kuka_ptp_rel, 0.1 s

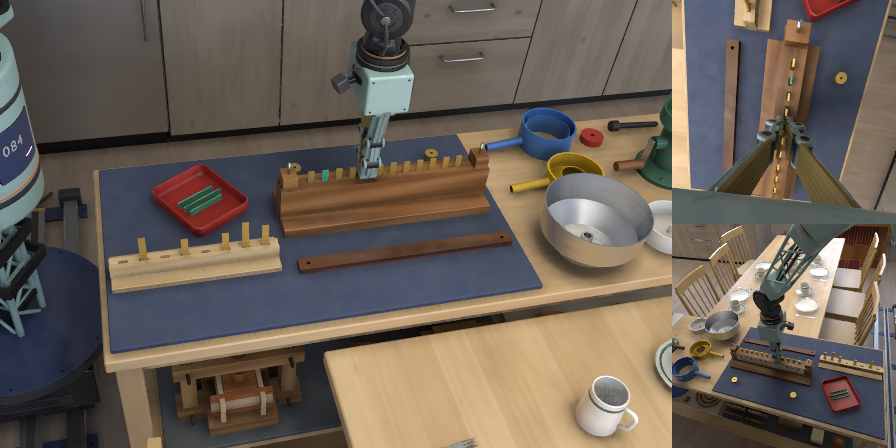R joints -7 46 98 0 36 -23, 832 104 121, 0 0 -100, -50 87 0, 3. Torso joints 166. Base. Camera 1019 -1042 1081, -14 70 -69, 96 27 8

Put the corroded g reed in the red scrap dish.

GRIP(0.0)
